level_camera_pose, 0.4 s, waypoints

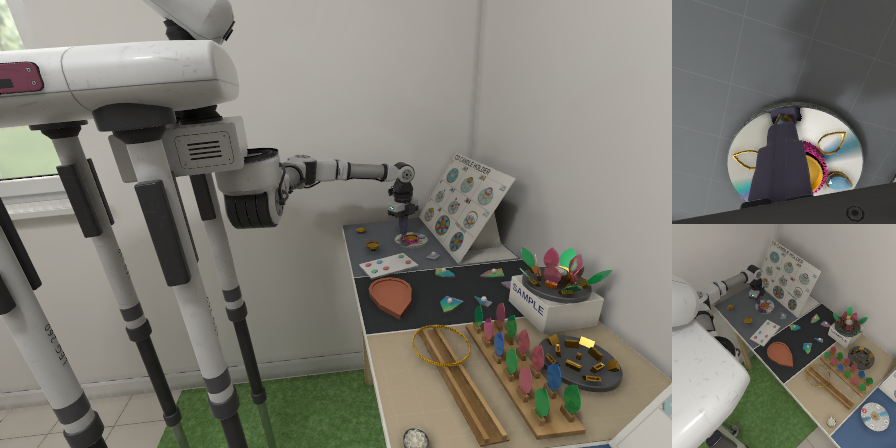R 210 516 1143, 0 100 0, 83 0 55, 0. Base. Camera 546, -3 38 93, 100 9 0
R552629536500600500583500555000 B500500500

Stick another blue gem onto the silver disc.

R552628536500600500584500555000
